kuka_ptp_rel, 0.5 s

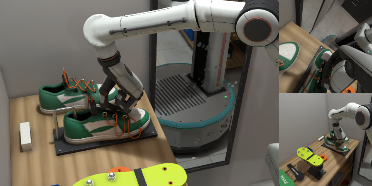R joints 20 39 70 -150 -103 5, 651 -230 89, 38 12 -92, -92 -9 -39, 0, tips 23 57 156, 27 74 157, 9 64 89, -14 61 79, -31 60 72. Torso joints 495. Base. Camera 624 727 918, -5 -78 -62, -100 6 0

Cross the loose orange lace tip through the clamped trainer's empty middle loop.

PTP_REL {A1 -0.53, A2 -0.14, A3 0.45, A4 -1.76, A5 0.95, A6 0.56}
SET_thumb({thumb_x -0.9, thumb_y -1.8, thumb_z 0.4})
SET_index({index_x -0.5, index_y 1.0, index_z 0.5})
